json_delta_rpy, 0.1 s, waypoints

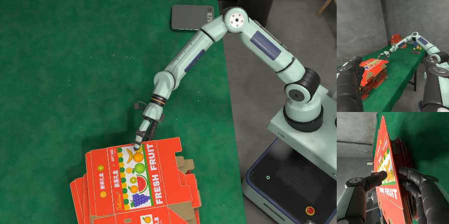R 705 -541 146, 87 28 -41, -39 -12 -91, 28, tips 0 -26 176, 15 24 178, -15 24 178. L 546 118 421, -11 -99 -8, -99 12 -8, 152, tips 0 92 177, 15 -91 178, -15 -91 178. Camera 1142 10 1628, -37 -34 -87, -68 73 1

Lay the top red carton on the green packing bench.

{"right": {"position": {"x": 22.9, "y": 7.7, "z": -2.0}, "rotation": {"roll": 0.1, "pitch": -1.5, "yaw": 0.0}, "grip": 0.14, "thumb": {"thumb_x": 0.0, "thumb_y": 4.1, "thumb_z": 0.0}, "index": {"index_x": 0.0, "index_y": -4.0, "index_z": 0.0}, "middle": {"middle_x": 0.0, "middle_y": -4.0, "middle_z": 0.0}}, "left": {"position": {"x": 0.0, "y": 0.2, "z": 0.1}}}
